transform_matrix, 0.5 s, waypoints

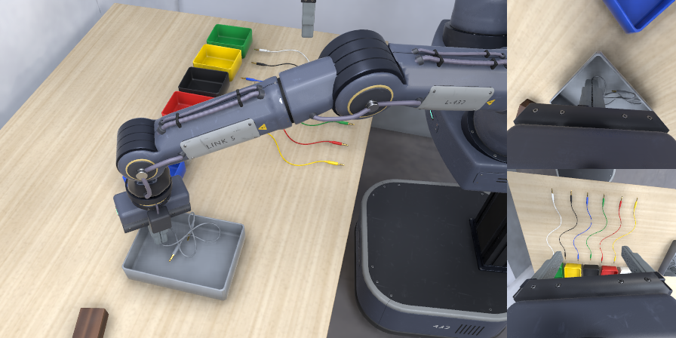R 445 18 238, 0 0 -100, 0 100 0, 110. L 677 405 30, 8 2 -100, -84 -54 -8, 0. Camera 428 807 727, 11 -63 -77, -99 -13 -4
right matrix: -1.000 0.000 -0.002 0.445 0.000 1.000 -0.001 0.018 0.002 -0.001 -1.000 0.238; gripper: 0.110
left matrix: 0.538 -0.839 0.082 0.677 -0.843 -0.538 0.025 0.405 0.023 -0.082 -0.996 0.030; gripper: 0.000

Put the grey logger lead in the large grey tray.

right matrix: -1.000 0.000 -0.001 0.445 0.000 1.000 0.000 0.018 0.001 0.000 -1.000 0.238
left matrix: 0.538 -0.839 0.083 0.677 -0.843 -0.538 0.026 0.406 0.023 -0.083 -0.996 0.030; gripper: 0.016
